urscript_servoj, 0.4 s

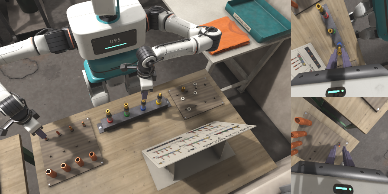R joints 129 92 -124 118 -89 95 87, 339 -438 79, 0 0 -100, -87 -49 0, 26. L joints 104 25 -84 111 106 -96 164, 362 58 169, 0 0 -100, -97 24 0, 18. Torso joints 353. Base. Camera 831 -149 991, -47 22 -85, 37 93 3
servoj([2.2515, 1.6073, -2.1691, 2.0530, -1.5538, 1.6510, 1.5110]) # right
rq_move(204) # right
servoj([1.8144, 0.4406, -1.4679, 1.9409, 1.8537, -1.6774, 2.8572]) # left
rq_move(220) # left
set_torso([0.353])
set_base([0.000, 0.000, 0.0000])

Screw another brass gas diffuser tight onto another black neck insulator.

servoj([1.7931, 0.4429, -1.4839, 1.9494, 1.8268, -1.6606, 2.8573]) # left
rq_move(255) # left
set_base([0.000, 0.000, 0.0002])
